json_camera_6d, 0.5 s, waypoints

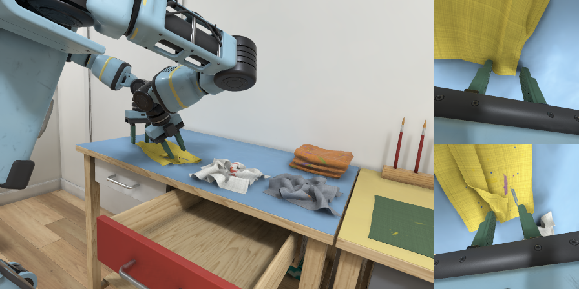R -136 23 881, 31 80 51, 73 -55 42, 38. L -314 -19 1066, -9 97 23, -79 8 -61, 46. Base. Camera 1058, 9 -97 -23
{"right": {"position": [-0.136, 0.023, 0.881], "rotation": [-0.613, -0.238, 0.753, 0.725, -0.548, 0.418], "gripper": 0.038}, "left": {"position": [-0.314, -0.019, 1.066], "rotation": [0.612, 0.237, -0.755, -0.786, 0.077, -0.613], "gripper": 0.046}, "base": [0.000, 0.000, 0.000]}

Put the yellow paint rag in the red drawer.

{"right": {"position": [-0.165, -0.016, 0.846], "rotation": [-0.613, -0.238, 0.753, 0.725, -0.547, 0.418], "gripper": 0.038}, "left": {"position": [-0.311, -0.066, 1.053], "rotation": [0.613, 0.237, -0.754, -0.785, 0.075, -0.615], "gripper": 0.046}, "base": [0.000, 0.000, 0.000]}
